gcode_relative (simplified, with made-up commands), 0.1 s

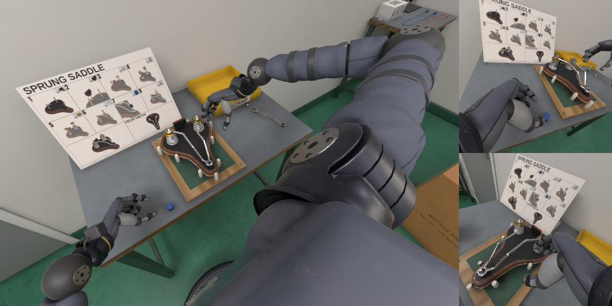R 448 -397 936, -6 38 -92, 99 14 -1, 60, tips 15 9 124, 21 84 125, 4 84 125, -12 85 121, -27 86 109. L 409 -71 875, -20 -74 -64, -96 26 -1, 20, tips 15 -22 125, 15 -71 126, 6 -43 74, -10 -40 66, -21 -39 60. Base. Head -50 53. Camera 98 -57 1416, 38 -46 -80, -77 -64 0

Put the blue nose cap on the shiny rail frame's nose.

T1 G91 G1 X0.0 Y0.0 Z0.0 A0.0 B0.0 C0.0 S60.2
T2 G91 G1 X0.0 Y-1.5 Z-1.7
